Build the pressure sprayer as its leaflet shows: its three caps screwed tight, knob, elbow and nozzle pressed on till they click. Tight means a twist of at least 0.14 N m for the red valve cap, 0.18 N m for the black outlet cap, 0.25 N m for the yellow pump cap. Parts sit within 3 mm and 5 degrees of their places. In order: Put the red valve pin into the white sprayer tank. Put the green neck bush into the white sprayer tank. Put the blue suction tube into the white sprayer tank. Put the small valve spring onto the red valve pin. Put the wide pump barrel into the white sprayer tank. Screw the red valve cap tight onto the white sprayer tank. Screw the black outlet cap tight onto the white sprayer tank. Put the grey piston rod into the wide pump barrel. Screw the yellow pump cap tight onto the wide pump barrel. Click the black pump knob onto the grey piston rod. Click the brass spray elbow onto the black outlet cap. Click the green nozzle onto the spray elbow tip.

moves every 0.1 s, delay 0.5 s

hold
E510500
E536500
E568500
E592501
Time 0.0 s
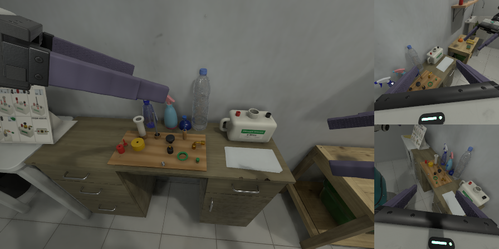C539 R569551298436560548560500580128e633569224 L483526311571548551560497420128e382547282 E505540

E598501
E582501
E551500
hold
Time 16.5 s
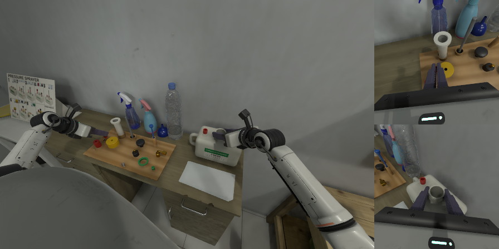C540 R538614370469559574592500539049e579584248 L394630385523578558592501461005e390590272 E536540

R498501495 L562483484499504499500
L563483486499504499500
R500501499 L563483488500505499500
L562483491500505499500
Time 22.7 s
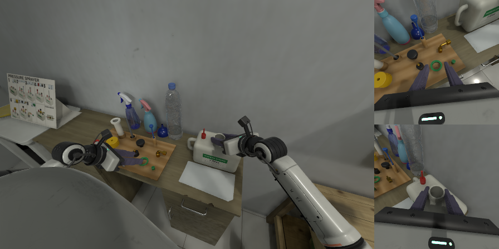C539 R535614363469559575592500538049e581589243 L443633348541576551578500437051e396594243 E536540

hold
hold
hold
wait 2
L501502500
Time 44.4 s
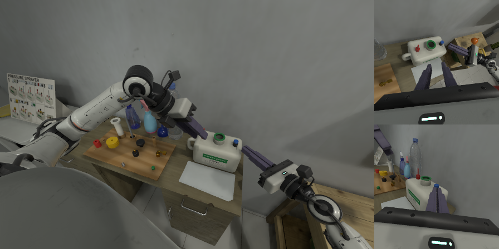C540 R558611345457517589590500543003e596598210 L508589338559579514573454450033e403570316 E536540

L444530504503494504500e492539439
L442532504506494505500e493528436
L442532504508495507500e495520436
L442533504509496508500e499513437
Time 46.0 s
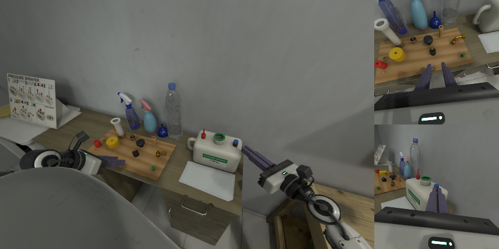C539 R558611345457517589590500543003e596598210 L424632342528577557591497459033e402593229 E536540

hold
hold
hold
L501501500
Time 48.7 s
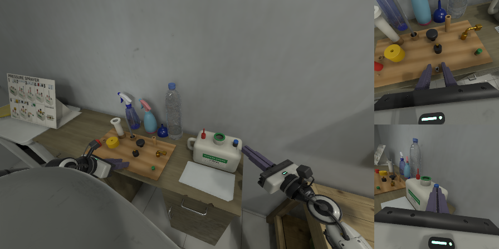C539 R558611345457517589590500543003e596598210 L425645350526576559591500460033e405599235 E536540

hold
hold
hold
hold
hold
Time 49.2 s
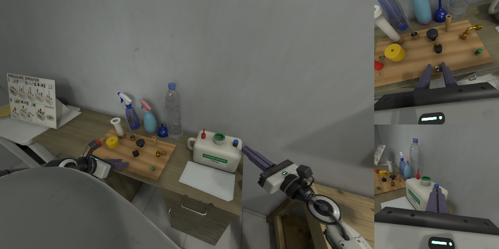C539 R558611345457517589590500543003e596598210 L424645350526576560592500460033e406599234 E536540

hold
L500495500
L501485500
L510476502500501500500
L525471505500503500500
L539470508500504500500
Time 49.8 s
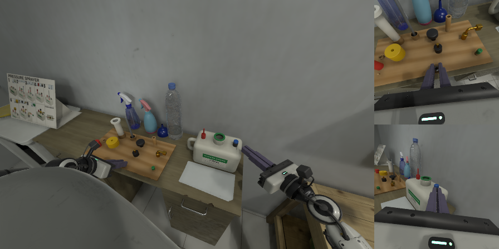C539 R558611345457517589590500543003e596598210 L424645350526576560592500460014e406599234 E536540

L549472509500504500500
L554474510500504500500
L554474510500504500500
L554474510500505500500
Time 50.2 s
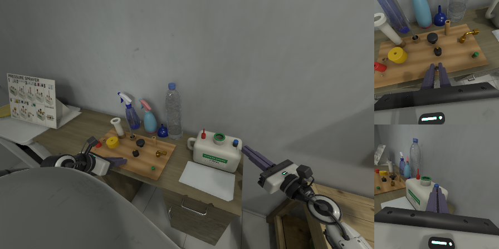C539 R558610345457517589590500543003e596598210 L428637350526576559591500459014e404598237 E536540

L554474510499505499500
L554474510499505499500e518506559
L554474510500505500500e524503560
L554473510500505500500e525496561
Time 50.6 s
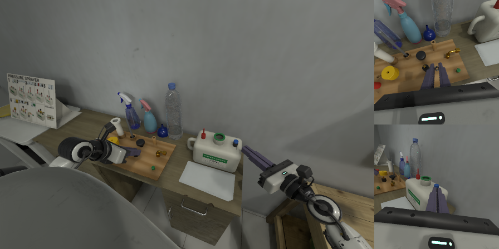C539 R558611345457517589590500543003e596598210 L450625354529576558589501454014e405604254 E536540

L555473510500505499500e515481564
L555473509500505499500e513472564
L555474509500505499500e518467560
L554474509500505498500e526468552
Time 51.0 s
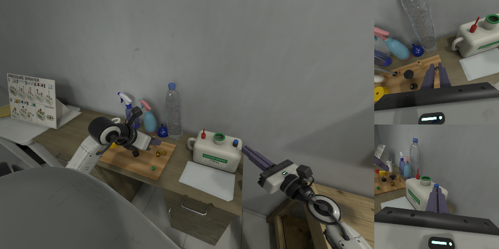C539 R558611345457517589590500543003e596598210 L471615358533576555586500449014e409606273 E536540

L553474509500505498500e532471543
L544485507500505499500e526477529
L530503504e512489512
L516513502
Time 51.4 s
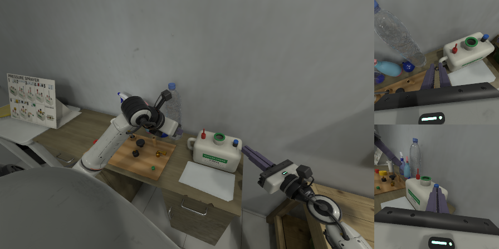C539 R558611345457517589590500543003e596598210 L495603363536577554583501444014e418599302 E536540

L507512500
L502507499
hold
L500500500
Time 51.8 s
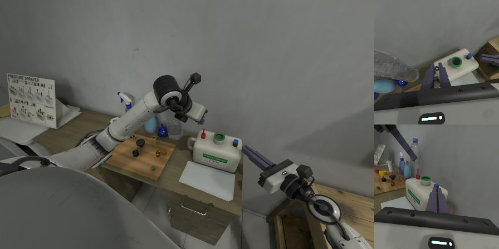C539 R558610345457517589590500543003e596598210 L516593367538577551579501439014e430585322 E536540

hold
hold
L500503500500500499500
L501506500
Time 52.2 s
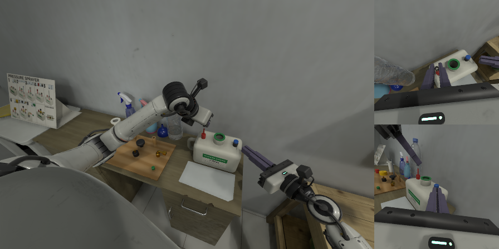C539 R558611345457517589590500543003e596598210 L520598368540576551578501438014e431586321 E536540

L500508500
L500510500
L500511500
L500511500
L500511500
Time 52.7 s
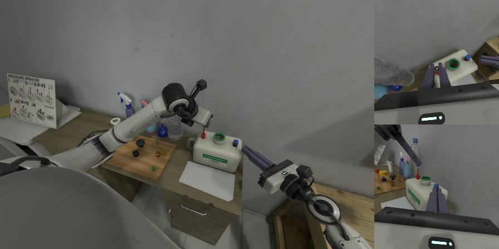C539 R558611345457517589590500543003e596598210 L520599368541576551578500438014e430587321 E536540

L500511500
L500511500
L500510500
hold
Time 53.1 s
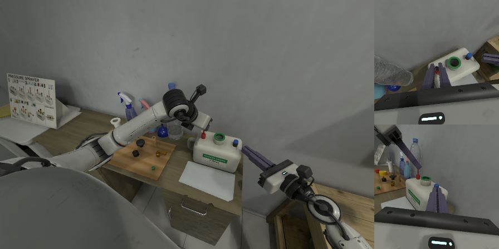C539 R558611345457517589590500543003e596598210 L520604368541576551578500438014e429588319 E536540

hold
hold
L500500500500500500540
L500500500500500500540
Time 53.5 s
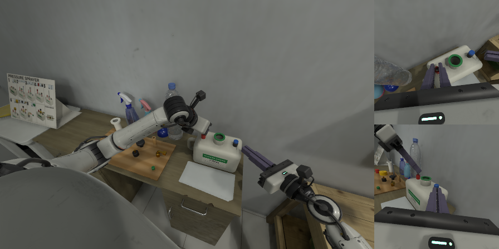C539 R558611345457517589590500543003e596598210 L520608368541576551578500438014e427590317 E536540

L500500500500500500540
L500500500500500500540
L500500500500500500535
hold
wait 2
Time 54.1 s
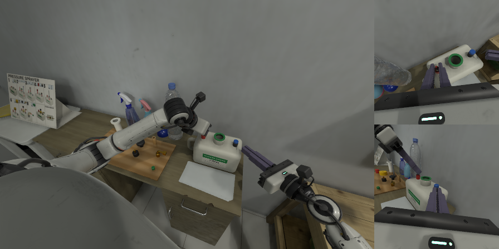C539 R558611345457517589590500543003e596598210 L520609368541576551578500438023e427590317 E536540

L498496497
L494489492
L487480489
L477473488499498500500
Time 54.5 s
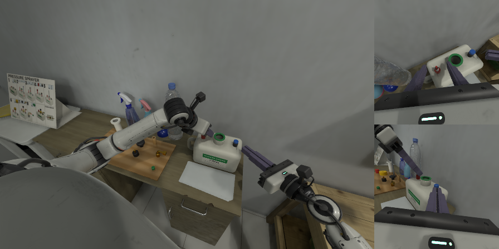C539 R558611345457517589590500543003e596598210 L520609368541576551578500438068e427590317 E536540

L465474495499494500500
L452482506499489500500
L443488514499485500500e465486490
L440491518499484501500e465485487
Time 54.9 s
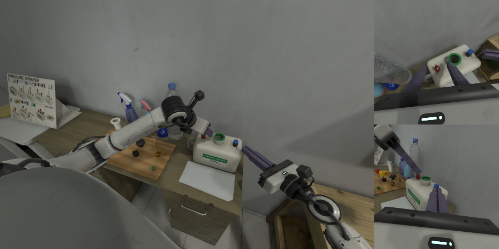C539 R558611345457517589590500543003e596598210 L517604365541576551578500438068e425588318 E536540

L440493519499484501500e465484485
L439495518499484501500e468486482
L439497518499483501500e474493480
L438498518500483501500e481500478
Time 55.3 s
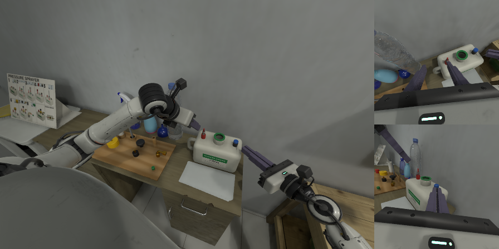C539 R558611345457517589590500543003e596598210 L498595366533576556587499450068e412582316 E536540

L438501518499483501500e487507478
L438504518499483501500
L438507518499483501500
L438510517499483501500
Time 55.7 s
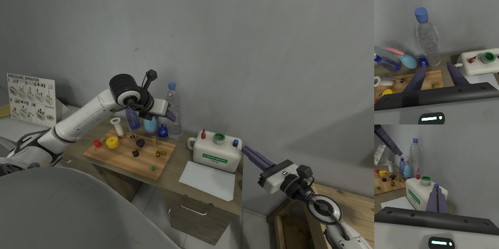C539 R558610345457517589590500543003e596598210 L474592373521577560595498469068e401577310 E536540

L438513517500483502500
L440516516500484502500
L444519515499485501500
L451520513499486501500
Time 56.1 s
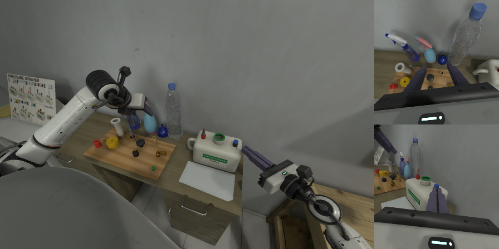C539 R558611345457517589590500543003e596598210 L444593381503578563600498497068e394581298 E536540

L462518509500489501500
L474515506500493501500
L485509504500496501500
L494504501500498500500
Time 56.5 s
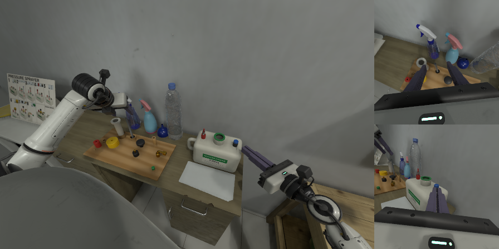C539 R558611345457517589590500543003e596598210 L418600388488579561598499520068e393584292 E536540

hold
hold
hold
L498506505
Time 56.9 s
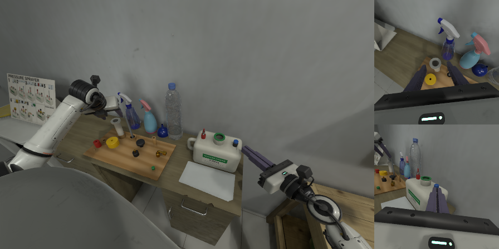C539 R558611345457517589590500543003e596598210 L406606391481579558595500531068e393585290 E536540

L497512509
L496516511
L495516512
L496516512
L497514511
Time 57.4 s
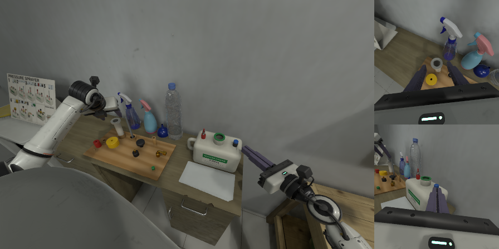C539 R558611345457517589590500543003e596598210 L406606392481579559595500532068e393586290 E536540

L497510507
L498506504
hold
hold
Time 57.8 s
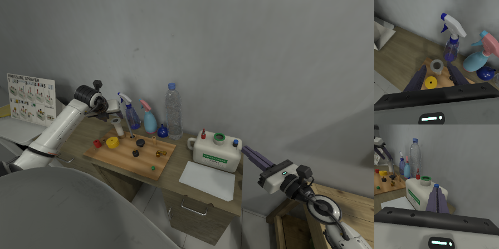C539 R558611345457517589590500543003e596598210 L404613396480579558595500532068e393586291 E536540

hold
L500500500501500500460
L500500500501500500460
L500500500500500500460
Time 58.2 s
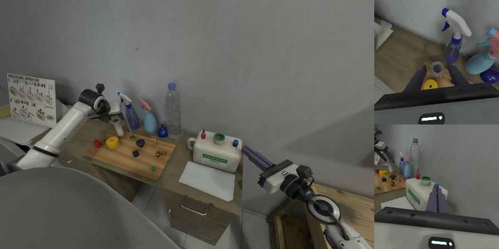C539 R558611345457517589590500543003e596598210 L403617399481579558595500532068e394586292 E536540

hold
L500500500500500500460
L500500500500500500490
L500495500500500500490
L500485500500500500490
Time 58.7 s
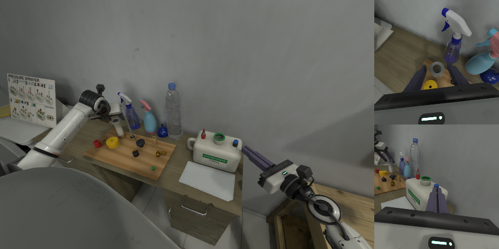C539 R558611345457517589590500543003e596598210 L403617400480578559595500532064e394587291 E536540

L501475498
L503469495498501500500
L511472486495504500500
L523481471490509500500
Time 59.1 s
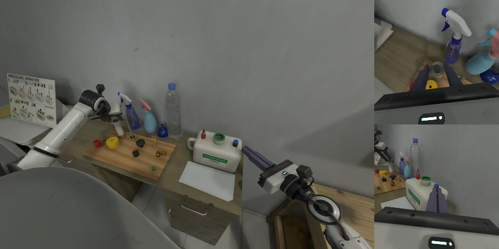C539 R558611345457517589590500543003e596598210 L403617400480578559595500532049e394587291 E536540

L533487462488511499500
L539487464489511497500e493485505
L543486469490510495500
L546485473490509493500
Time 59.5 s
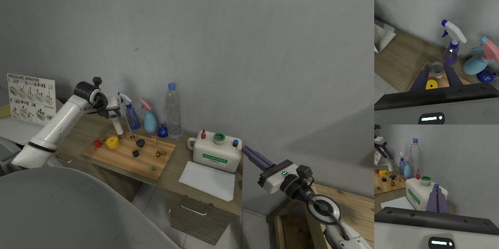C539 R558611345457517589590500543003e596598210 L403608398481579558595500531049e393583294 E536540

L549484477492509492500e506492518
L550483480494509492500
L551483483496508492500
L552483486497507492500
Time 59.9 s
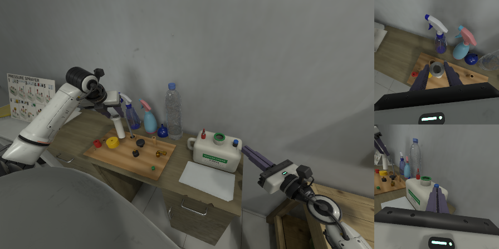C539 R558611345457517589590500543003e596598210 L419599383492588547599501515049e390577297 E536540

L553483488498507492500
L553483489499508493500
L552484491500507493500e508476519
L549486493501506494500e515489520
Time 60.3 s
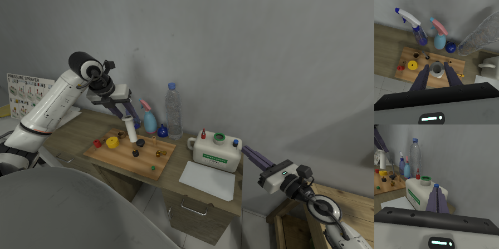C539 R558611345457517589590500543003e596598210 L441592373507592538600492502049e392571305 E536540

L548487494502506495500e526505523
L551487495503507496500e539514527
L554486495504507497500
L554486495506507498500
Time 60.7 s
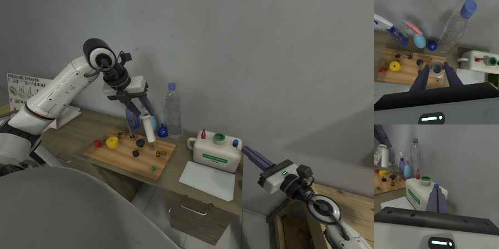C539 R558610345457517589590500543003e596598210 L463584368519592535598483492049e395559313 E536540

L553487496507506499500
L552489497507506500500
L552490497508507502500
L552491497510507504500
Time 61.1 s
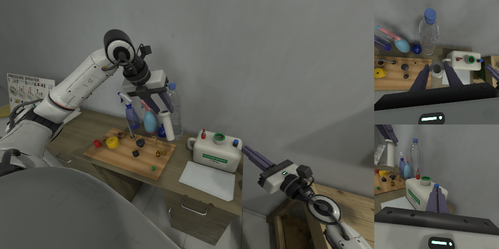C539 R558611345457517589590500543003e596598210 L482579365527590535596478483049e405562322 E536540

L551492497511507505500
L551493498511507506500
L546497499511506506500
L530509499508504504500
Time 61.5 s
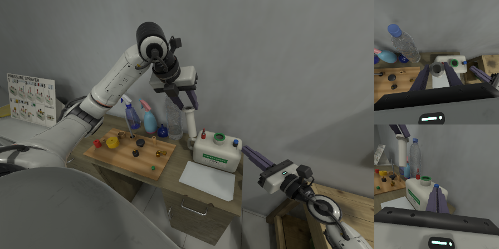C539 R558611345457517589590500543003e596598210 L508573364531586541593480470049e433564334 E536540

L514518499504503501500
L504516500
L501510501500500500500
hold
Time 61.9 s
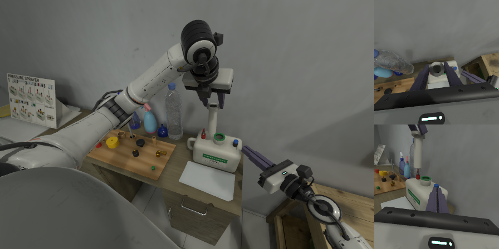C539 R558611345457517589590500543003e596598210 L528570363528582550591493460049e450560337 E536540

hold
hold
L499503500
L500506500
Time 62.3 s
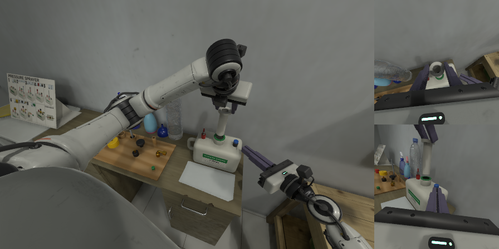C540 R558611345457517589590500543003e596598210 L537576363528578556590500456049e456562336 E536540

L500508500e494499501
L500509500e492496502
L500510499e493497501
L500510499e493498501
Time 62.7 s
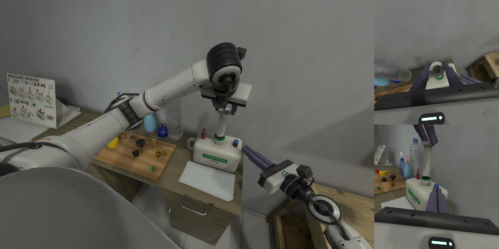C539 R558611345457517589590500543003e596598210 L537577363527579555590500456049e455562336 E536540

hold
L500501500
hold
L500500500
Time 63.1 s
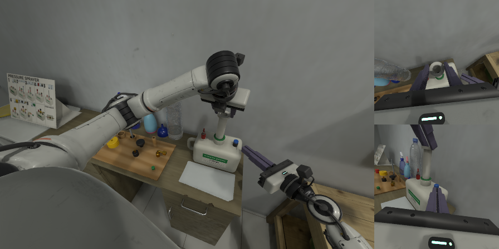C539 R558610345457517589590500543003e596598210 L537580363527579556590500456049e454562336 E536540

L500502500
L500509500e496500500
L500519500e490498501
L500529500
L500536500
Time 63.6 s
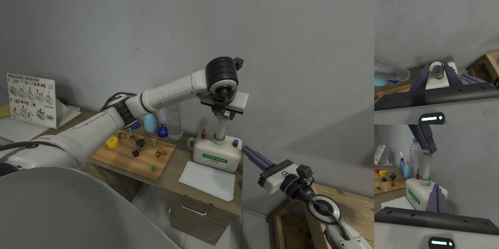C539 R558610345457517589590500543003e596598210 L537582363527579555590500456049e452561336 E536540

L499538500
L499535500
L500527500
L500517500
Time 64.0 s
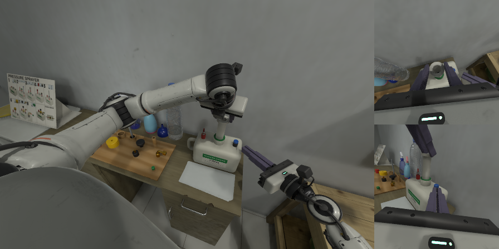C539 R558611345457517589590500543003e596598210 L537588363527579556590500456049e449562336 E536540

L500508500
L500502499
hold
hold
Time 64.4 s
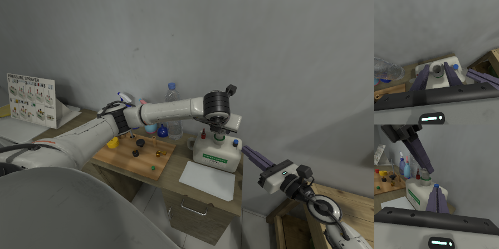C539 R558611345457517589590500543003e596598210 L537605363527579555590500456049e446569334 E536540

L500500500500500500514
hold
hold
hold
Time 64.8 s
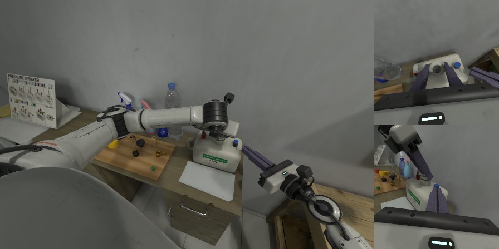C539 R558610345457517589590500543003e596598210 L537608363527579555590500456049e446570333 E536540

L500498499
L497491494
L493482488
L482478484498498500500
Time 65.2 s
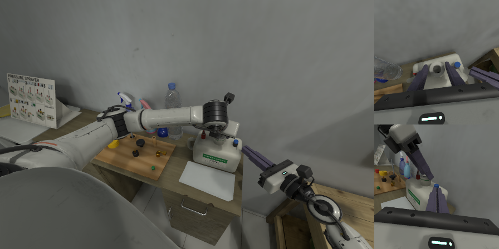C539 R558611345457517589590500543003e596598210 L537608363527579555590500456063e446570333 E536540

L469479485496496500500
L454492494492493499500
L442506503488490499500
L436514508486488499500
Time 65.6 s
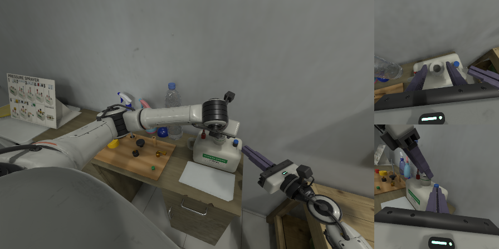C539 R558611345457517589590500543003e596598210 L536603360527579555590500456063e445568334 E536540

L436515509487488499500
L437514509488488500500
L437514510488488500500
L438515511488488501500
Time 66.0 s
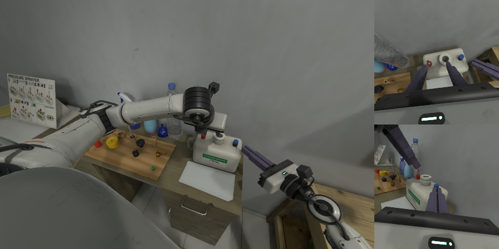C539 R558610345457517589590500543003e596598210 L517600357523584549594494465063e430565333 E536540

L438515511489488501500
L438515511490488501500
L438514511491489501500
L438514512491489501500
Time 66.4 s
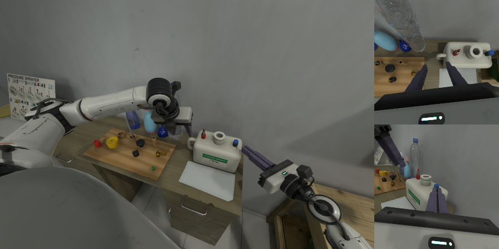C539 R558610345457517589590500543003e596598210 L488606361517592536598488485063e404557323 E536540

L438515512492488501500
L439515511493488502500
L439514511493489502500e494489490
L438514511494489502500e496494493
